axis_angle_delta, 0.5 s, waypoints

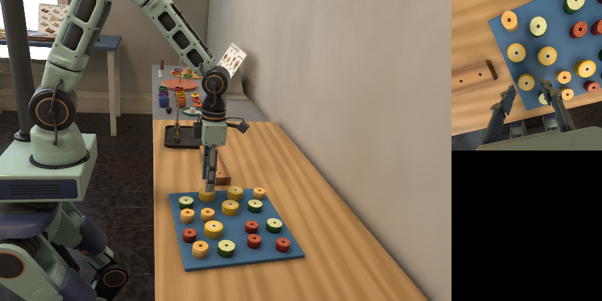R 430 -64 77, 0 0 -100, -1 -100 0, 60. Base. Camera 278 -940 578, 20 89 -42, 98 -17 9

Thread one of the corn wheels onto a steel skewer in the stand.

position: 0.0 0.2 -3.7; rotation: -0.98 -0.13 -0.18 0.3
base: 0.0 0.0 0.0
